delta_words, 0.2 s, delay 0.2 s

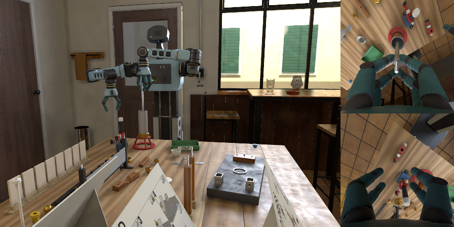R -386 279 1711, 0 100 0, 94 0 34, 55, tips 19 -36 131, 19 36 131, -19 36 131, -19 -35 131. L -160 146 1636, 0 100 0, -70 0 72, 5, tips 18 10 131, 19 -11 130, -19 -6 130, -19 4 130. Base. Camera 514, 0 18 98, 100 1 0

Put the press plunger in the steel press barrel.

R right 0 open 1t500499500i500500500m500500500r500500500 L down 70 away 1 tipaway 0 close 5t501479489i501535475m500530478r500470477 B500500500
